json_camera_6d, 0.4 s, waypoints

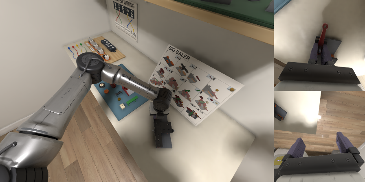R 351 263 160, 0 59 81, 83 45 -33, 94. L 113 137 586, 0 59 81, 100 -2 1, 13. Base. Head 34 54. Camera 602, 0 -59 -81
{"right": {"position": [0.351, 0.263, 0.160], "rotation": [0.554, -0.673, 0.490, 0.833, 0.448, -0.326], "gripper": 0.094}, "left": {"position": [0.113, 0.137, 0.586], "rotation": [-0.020, -0.805, 0.592, 1.000, -0.017, 0.011], "gripper": 0.013}, "base": [0.000, 0.000, 0.000], "head": [0.587, 0.941]}

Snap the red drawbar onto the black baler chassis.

{"right": {"position": [0.351, 0.263, 0.159], "rotation": [0.554, -0.673, 0.490, 0.833, 0.448, -0.326], "gripper": 0.094}, "left": {"position": [0.113, 0.139, 0.590], "rotation": [-0.020, -0.806, 0.592, 1.000, -0.012, 0.018], "gripper": 0.023}, "base": [0.000, 0.000, 0.000], "head": [0.586, 0.941]}
